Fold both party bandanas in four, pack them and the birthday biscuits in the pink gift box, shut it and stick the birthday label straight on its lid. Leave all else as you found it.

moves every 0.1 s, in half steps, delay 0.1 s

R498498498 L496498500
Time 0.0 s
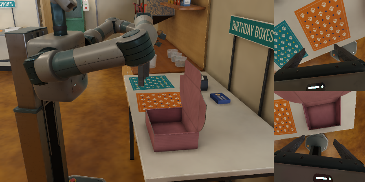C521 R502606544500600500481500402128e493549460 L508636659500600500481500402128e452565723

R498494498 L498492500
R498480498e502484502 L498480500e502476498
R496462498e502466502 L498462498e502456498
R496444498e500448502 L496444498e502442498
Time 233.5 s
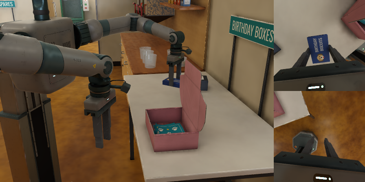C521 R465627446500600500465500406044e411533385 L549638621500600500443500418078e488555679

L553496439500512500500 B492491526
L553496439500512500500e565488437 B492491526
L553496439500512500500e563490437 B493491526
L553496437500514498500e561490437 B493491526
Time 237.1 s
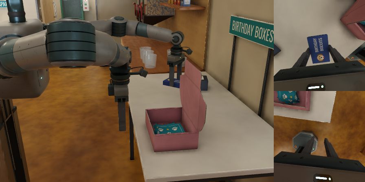C521 R479627473500600500509500400044e457533396 L550638620500600500442500419078e467556639

hold
hold
L458494493500488500500
L420490483500476500500
L390488470500464500500e447468581
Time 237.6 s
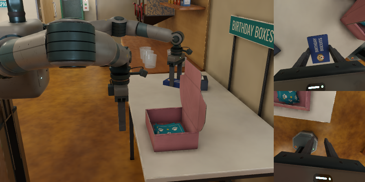C521 R479627473500600500509500400044e457533396 L549638619500600500443500418078e467556640

L381488456498460500500e451470569
L391490436498460500500e469476542
L405494415498460502500e484482518
L422498397500462502500e506484490
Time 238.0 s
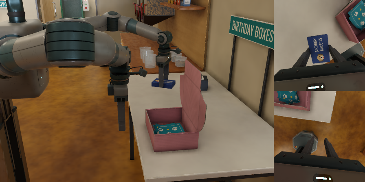C521 R479627474500600500509500400044e457533396 L530636613501600500463500407078e457550654

L438500387500462502500e522490470
L458500379500468502500e535492449
L476504374498472502500e547498431
L498506374498478500500
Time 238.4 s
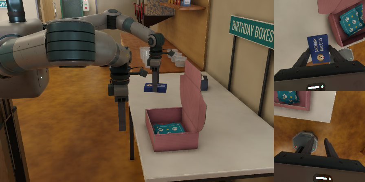C521 R479627473500600500509500400044e457533396 L518636591500600501486501401078e461546648

L514510376498480500500
L528510378500484500500
L534512377500486500500e552518389
L536510379500488500500e548516383
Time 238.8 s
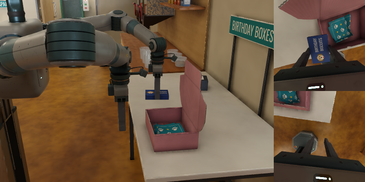C521 R479627473500600500509500400044e457533396 L520638572500600500497500400078e468548636

L536512379498488498500e542520383
L536510381498488498500e536522381
L536514381498488498500e530526378
L531530400500490498500
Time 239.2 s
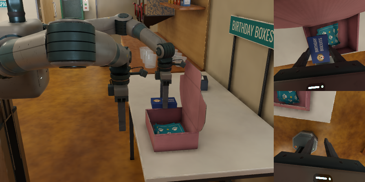C521 R479627473500600500509500400044e457533396 L527641551500600500505500400078e476551615

L523556424500492498500
L513580458
L506596484
L500594500
